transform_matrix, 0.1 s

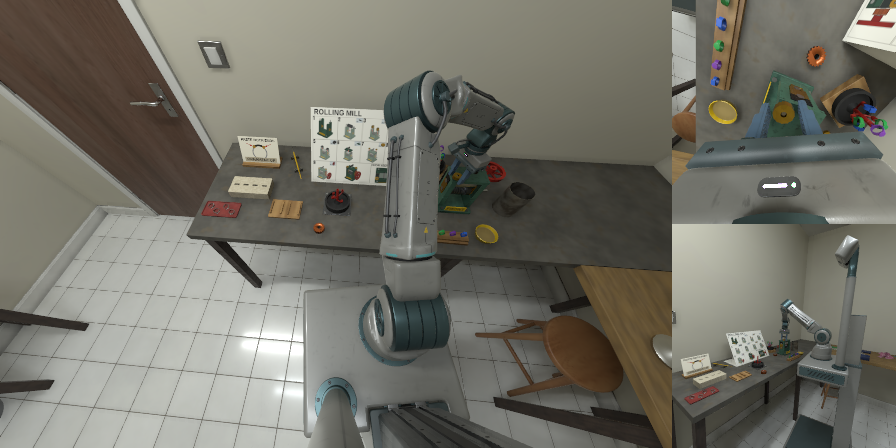R 525 -330 978, 1 0 -100, 95 30 1, 39. Base. Camera -8 144 1565, 53 -4 -85, -8 -100 0
matrix: -0.301 0.954 0.006 0.525 0.954 0.301 -0.002 -0.330 -0.004 0.006 -1.000 0.978; gripper: 0.039
base: 0.000 0.000 0.000

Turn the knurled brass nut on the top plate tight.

matrix: -0.725 0.688 0.006 0.524 0.688 0.725 0.002 -0.329 -0.004 0.006 -1.000 0.977
